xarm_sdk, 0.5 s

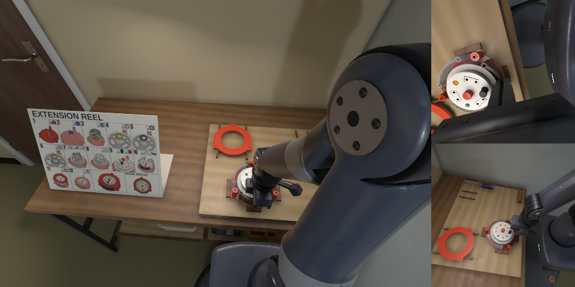R 298 48 879, 1 0 -100, -100 0 -1, 6. Base. Camera 16 159 1511, 62 5 -78, 7 -100 0
arm.set_servo_cartesian([298.0, 48.3, 879.2, -179.6, 0.0, -90.2])
arm.set_gripper_position(44)
base.move(0.0, 0.0, 0.0)

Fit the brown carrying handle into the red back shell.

arm.set_servo_cartesian([297.9, 47.9, 873.2, -179.6, 0.1, -90.2])
arm.set_gripper_position(4)
base.move(-0.1, 0.0, 0.0)
